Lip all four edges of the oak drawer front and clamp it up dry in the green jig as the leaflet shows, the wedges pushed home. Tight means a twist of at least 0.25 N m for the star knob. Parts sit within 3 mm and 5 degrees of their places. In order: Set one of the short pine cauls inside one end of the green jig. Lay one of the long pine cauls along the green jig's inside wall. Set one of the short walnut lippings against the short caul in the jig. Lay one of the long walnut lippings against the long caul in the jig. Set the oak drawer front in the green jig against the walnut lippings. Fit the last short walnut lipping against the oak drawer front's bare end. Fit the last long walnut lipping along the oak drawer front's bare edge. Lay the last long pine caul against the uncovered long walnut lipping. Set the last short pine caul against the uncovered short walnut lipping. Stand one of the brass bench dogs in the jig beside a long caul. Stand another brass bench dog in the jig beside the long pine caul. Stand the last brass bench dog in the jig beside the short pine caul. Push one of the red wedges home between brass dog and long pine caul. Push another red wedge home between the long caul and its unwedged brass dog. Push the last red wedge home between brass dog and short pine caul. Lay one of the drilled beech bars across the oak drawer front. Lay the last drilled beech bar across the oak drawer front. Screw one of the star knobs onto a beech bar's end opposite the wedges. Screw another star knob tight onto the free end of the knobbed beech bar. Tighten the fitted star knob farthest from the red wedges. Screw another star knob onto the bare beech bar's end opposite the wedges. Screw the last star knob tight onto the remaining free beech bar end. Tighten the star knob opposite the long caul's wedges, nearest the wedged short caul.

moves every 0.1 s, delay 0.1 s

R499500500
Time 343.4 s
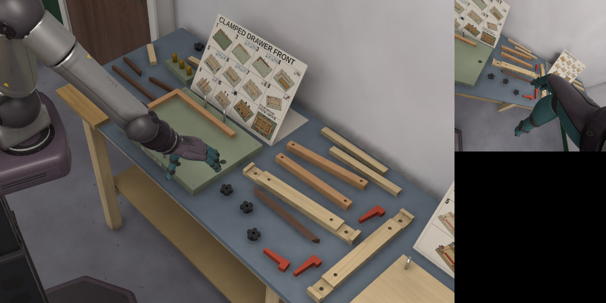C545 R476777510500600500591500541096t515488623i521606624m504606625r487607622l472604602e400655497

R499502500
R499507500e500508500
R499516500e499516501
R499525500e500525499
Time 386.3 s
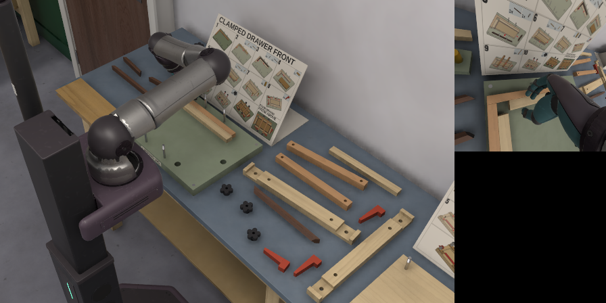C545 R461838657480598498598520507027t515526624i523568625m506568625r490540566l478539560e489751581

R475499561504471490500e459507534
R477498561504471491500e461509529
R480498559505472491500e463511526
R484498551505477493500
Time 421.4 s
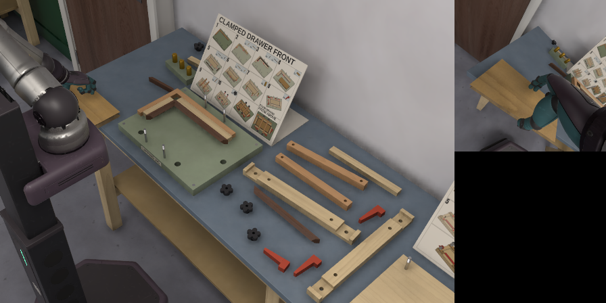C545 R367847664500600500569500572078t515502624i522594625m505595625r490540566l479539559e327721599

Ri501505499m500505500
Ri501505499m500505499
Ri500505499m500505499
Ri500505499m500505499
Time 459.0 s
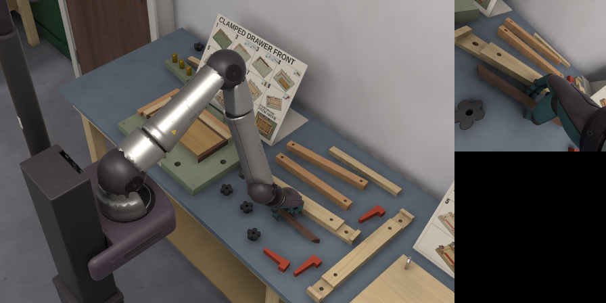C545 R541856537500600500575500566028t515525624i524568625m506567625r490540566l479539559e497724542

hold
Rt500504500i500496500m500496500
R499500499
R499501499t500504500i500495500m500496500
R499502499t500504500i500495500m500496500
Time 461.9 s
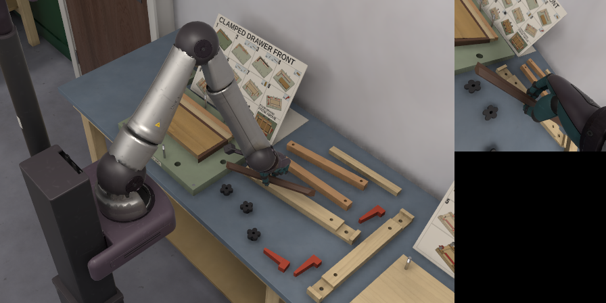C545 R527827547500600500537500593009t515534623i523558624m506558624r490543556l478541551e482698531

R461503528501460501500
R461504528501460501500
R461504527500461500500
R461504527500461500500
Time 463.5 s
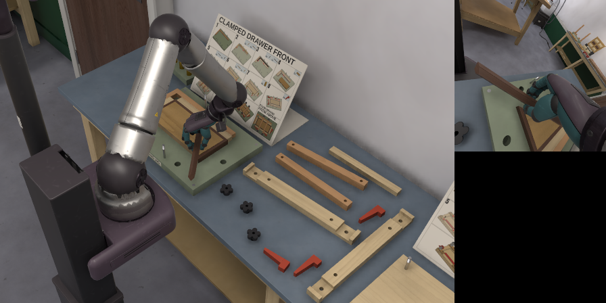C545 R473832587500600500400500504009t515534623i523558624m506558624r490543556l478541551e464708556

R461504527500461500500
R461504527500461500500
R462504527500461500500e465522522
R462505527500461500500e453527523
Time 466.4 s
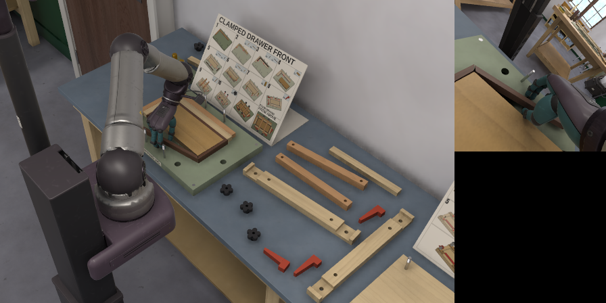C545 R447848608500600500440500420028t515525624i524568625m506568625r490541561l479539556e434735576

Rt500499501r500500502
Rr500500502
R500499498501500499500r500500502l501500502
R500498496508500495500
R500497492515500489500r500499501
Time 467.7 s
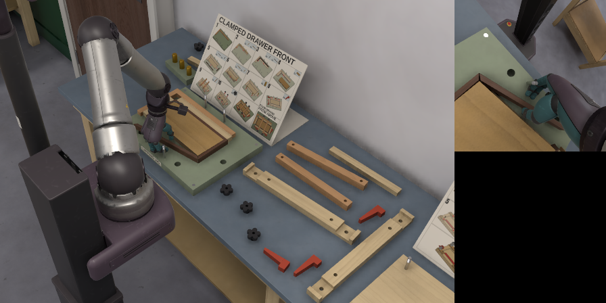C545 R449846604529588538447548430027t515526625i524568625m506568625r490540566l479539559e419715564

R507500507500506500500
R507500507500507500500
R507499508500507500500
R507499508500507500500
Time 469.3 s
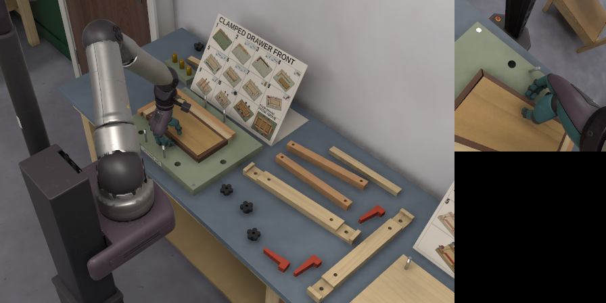C545 R455846611536588532434548442027t515526625i524568625m506568625r490540566l479539559e420719567

hold
R499490498e502492496
R498479497
R499465498
R500456498
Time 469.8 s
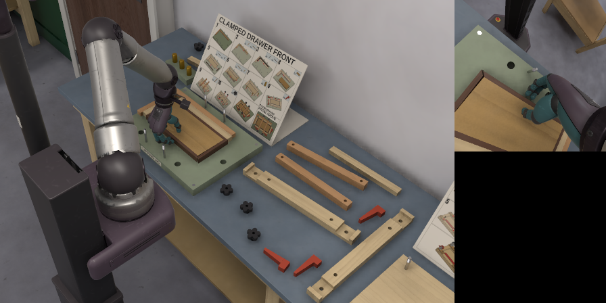C545 R454842610536588532434548442027t515526625i524568625m506568625r490540566l479539559e421717566

R501450499
R500450499
R501457499
R500467499
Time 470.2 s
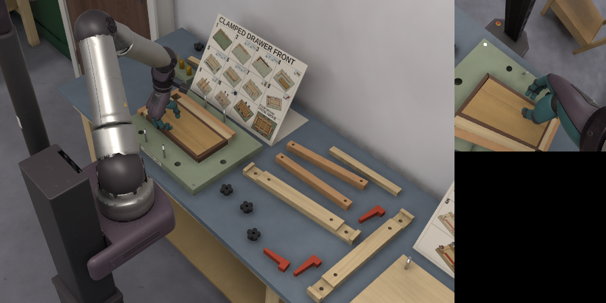C545 R454825610536588532434548442027t515526625i524568625m506568625r490540566l479539559e419707559

R501481499
hold
R500497499
hold
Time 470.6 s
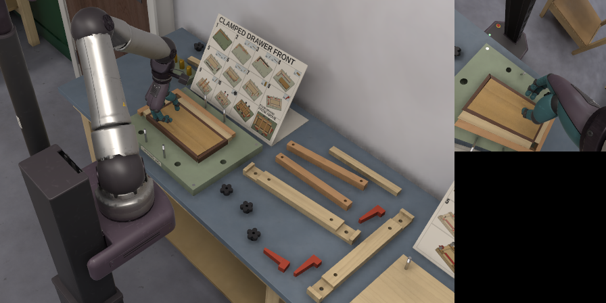C545 R455819611536588532434548442027t515526625i524568625m506568625r490540566l479539559e418703555

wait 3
R501500499501501500500
R505500499501504501500
R510501500501507501500e510500503
R516501501502512502500e516501505
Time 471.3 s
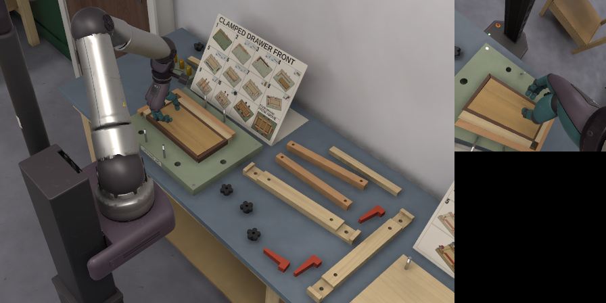C545 R455819611537587532434549443027t515526625i524568625m506568625r490540566l479539559e419703555

R523502502502516502500e522501505
R529503502503520503500e527502506
R535503502504524504500e532502506
R541503501504528505500e537502505
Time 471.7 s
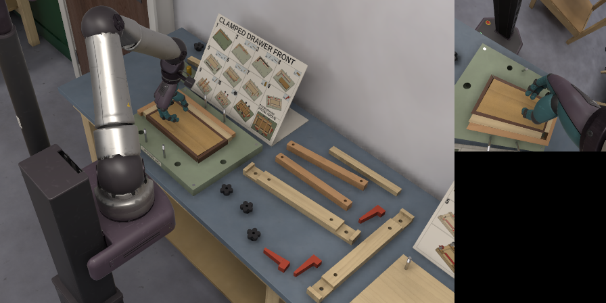C545 R462820612540588527424548457027t515526625i524568625m506568625r490540566l479539559e426703557

R546503500505532505500e542502504
R551503498505535506500e546503501
R556502497506537507500e550503498
R560501494506539508500e553503494
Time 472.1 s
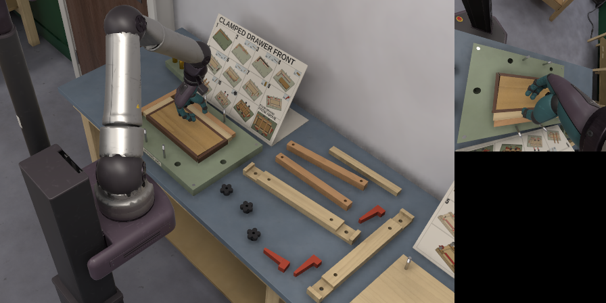C545 R478821612542589516411544490027t515526625i524568625m506568625r490540566l479539559e439704558

R564500491506541508500e555503490
R567499488507543509500e556503486
R569497484507544509500e555503481
R571495482508544510500e554503477
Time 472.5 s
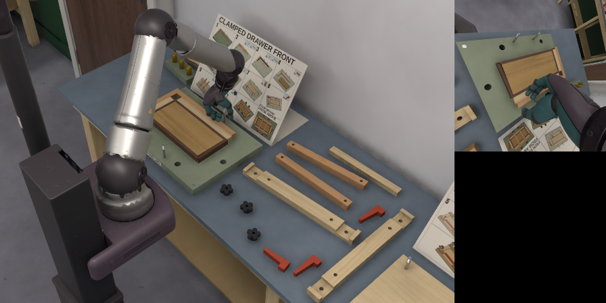C545 R499822609538593502413534536027t515526625i524568625m506568625r490540566l479539559e458705556

R570494478508544510500e552503473
R570493475508543510500e549503470
R568492471509541510500e545503468
R565491469509539510500e541503466
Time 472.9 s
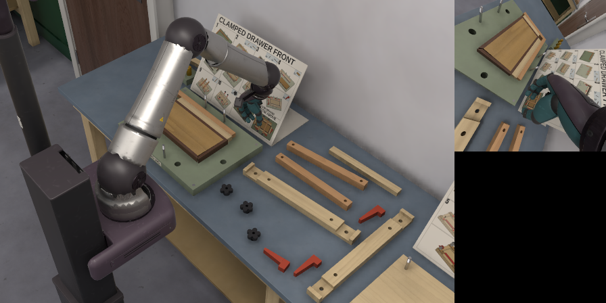C545 R523821602525597494442520579027t515526625i524568625m506568625r490540566l479539559e476706547

R561490468509536509500e537503466
R557490467509533509500e532503467
R551490468509530508500e528503468
R545491470508527507500e523503471
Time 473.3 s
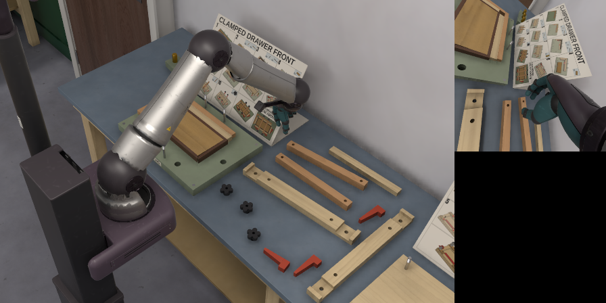C545 R544818592511599496480506598027t515526625i524568625m506568625r490540566l479539559e489707535

R538491473507523506500e518502474
R530492477505518505500e514502479
R523494481504513503500
R515496487503509502500
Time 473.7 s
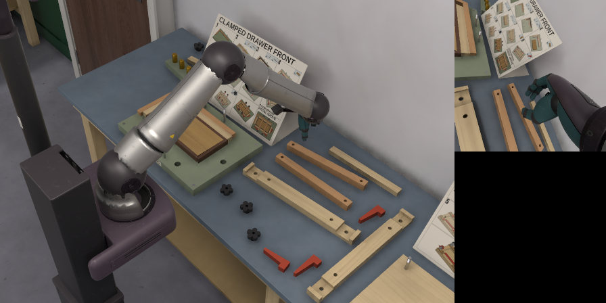C545 R558815583502600503510497599027t515526625i524568625m506568625r490540566l479539559e496707526

hold
R502498497
hold
hold
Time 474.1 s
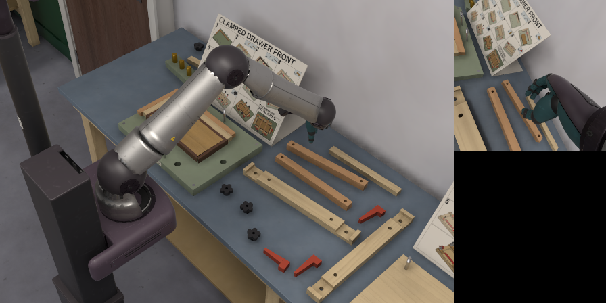C545 R562814580501600505518495598027t515526625i524568625m506568625r490540566l479539559e498708523

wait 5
R508506500501504500500t500493500i500507500m500507500
R519514502502509499500t500491500i500508500m500509500
R532525504503514499500
R541531505504517499500
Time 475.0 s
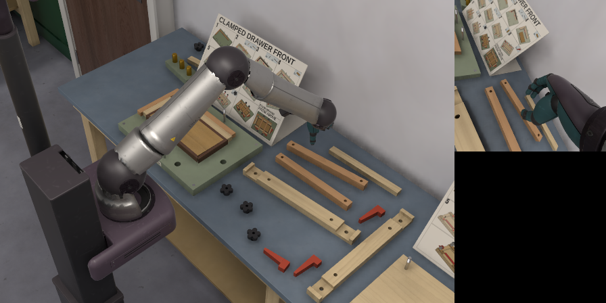C545 R565816580501600506521494597038t515521625i524574625m506573625r490540566l479539559e499709523

R546535505504519498500e525541504
R548536505504520498500e523544504
R548536506504521497500
R548536507504521497500
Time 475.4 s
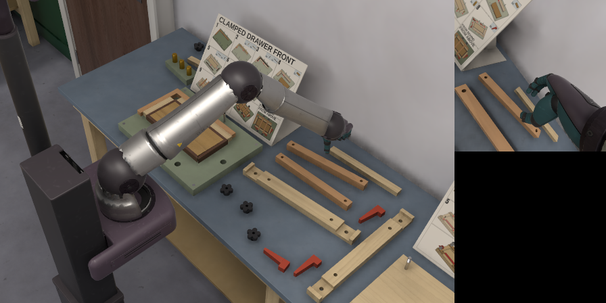C545 R580827582504599509541490590044t515517625i524576625m506577625r490540566l479539559e507722525

R548536507504521496500
R546534507504520496500
R539529505504517497500
R530522504503513497500
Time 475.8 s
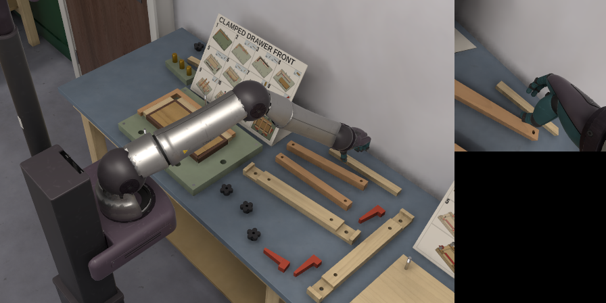C545 R597840585510599512562485577044t515517625i524576625m506577625r490540566l479539559e512740529

R517513503502508498500
hold
hold
R500499499
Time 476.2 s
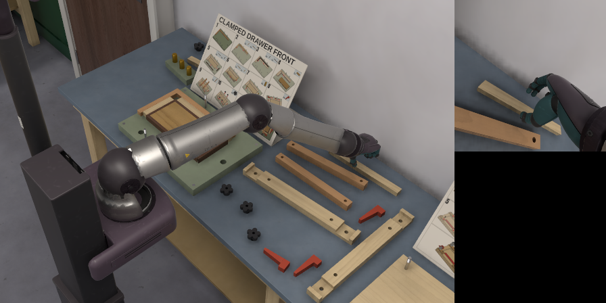C545 R605846586513598513570481569044t515517625i524576625m506577625r490540566l479539559e513751532

hold
Rt500506500i500496500m500495500
R499505498
R499511497t500506500i500496500m500495500
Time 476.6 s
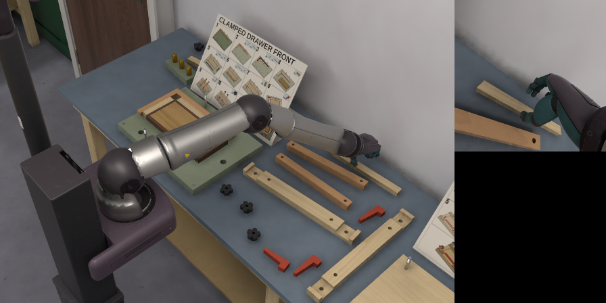C545 R605846586513598513570481569039t515520625i524574625m506574625r490540566l479539559e513751532

R499517498t500505500i500496500m500495500
R499519499500500499500t500505500i500496500m500495500
R499517500t500505500i500496500m500495500
R498514499t500505500i500496500m500495500
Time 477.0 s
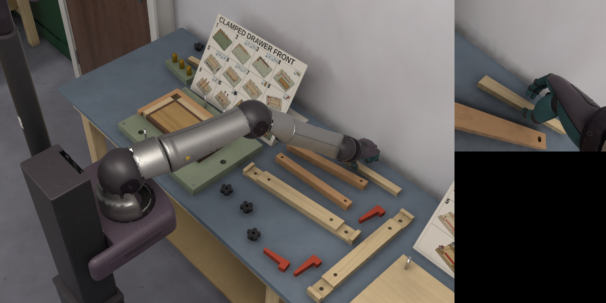C545 R606852586514598513570481569027t515526625i524569625m506568625r490540566l479539559e514755531

R499507499t500499500i500496500m500495500
Ri500496500m500499499
Rt500505499i500499500m500498499
Rt501513497i499498499m500495498r500501498l500500498
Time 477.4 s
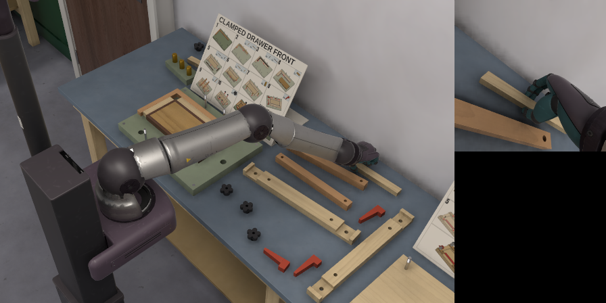C545 R606855586514598513570480569024t515527625i524565625m506565626r490540566l479539559e514758531

Rt501518495i499495498m500492497r500500497
Rt502518495i499493498m499491497r500500497l501500497
Ri499492498m499490496r500500497
Rr500500497l501500498
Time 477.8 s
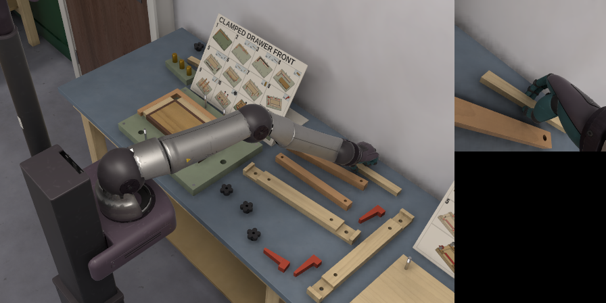C545 R605855586514598513570481569021t515530624i523566625m506565625r490540563l479539557e514758531

Rr500500497l500500498
R499500499500500500500r500500497l500500498
hold
Rm500491497r500501497l500501498e494505512
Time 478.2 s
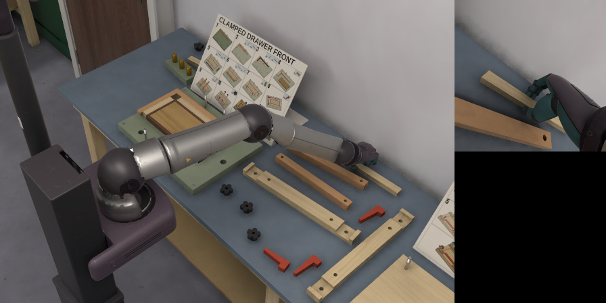C545 R605855586514598513570481569021t515530624i523565625m506565625r491540559l479539554e514758531

hold
Re489509521
Rt501516495r499501499l500501499e488511522
hold
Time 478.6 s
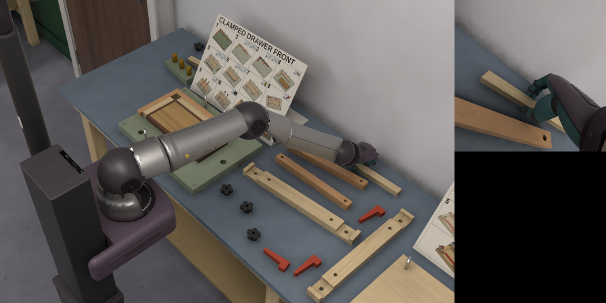C545 R605855586514598513570481569021t515530624i523566625m506565625r491541557l479541552e512759535

hold
Rr500502499l500501499e488517518
Re484522523
Re482525523
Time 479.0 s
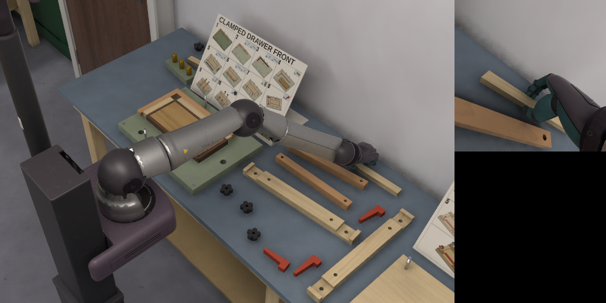C545 R606855585514598513570481569021t515530624i523566625m506566625r490543556l478542551e509762540

Re486523516
Re489522512
Re489523510
Re490524508
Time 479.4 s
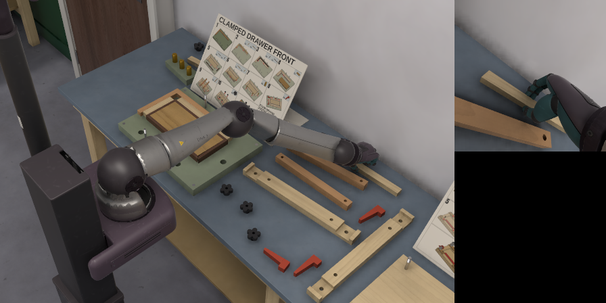C545 R605855586514598513570481569021t515530624i523566625m506565625r490543556l478542551e503769547

Re488527507
R499492500
R498479500e490501510
R496463500
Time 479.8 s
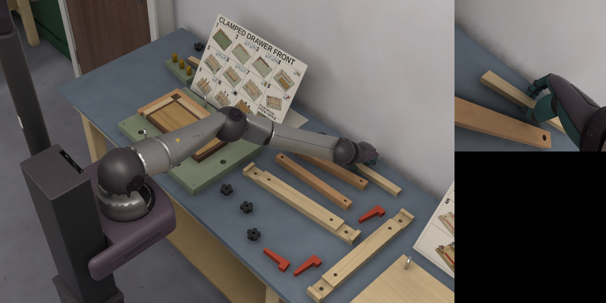C545 R605854586514598513570481569021t515530624i523566625m506565625r490543556l478542551e499777550

R490451501
R479449502
R467453504
R454464506e455471536
